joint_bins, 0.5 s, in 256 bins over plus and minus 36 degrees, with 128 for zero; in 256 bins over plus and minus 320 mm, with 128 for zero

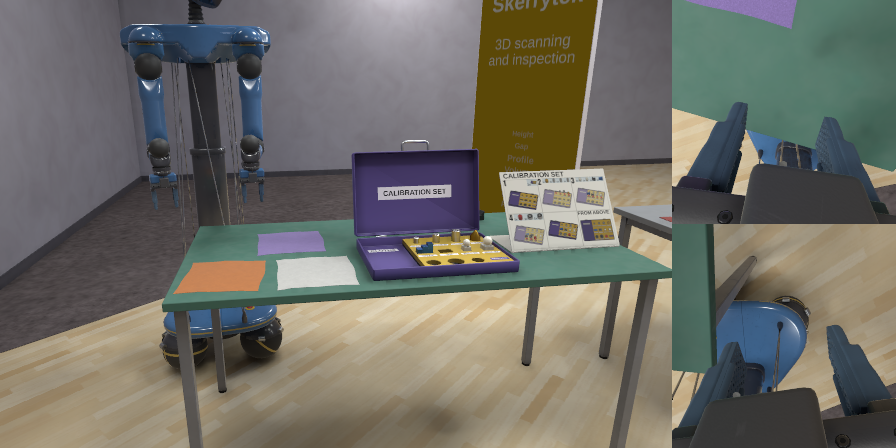R joints -7 3 103 0 -107 -5, 450 -169 137, 0 0 -100, 20 -98 0, 66. L joints -7 3 103 0 -107 9, 451 171 137, 0 0 -100, 4 -100 0, 56. Torso joints 801. Base. Camera 2372 33 594, -93 23 -29, 25 97 -1

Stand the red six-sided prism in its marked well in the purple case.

128 128 128 128 128 128 178 128 128 128 128 128 128 153 128 128 150 112
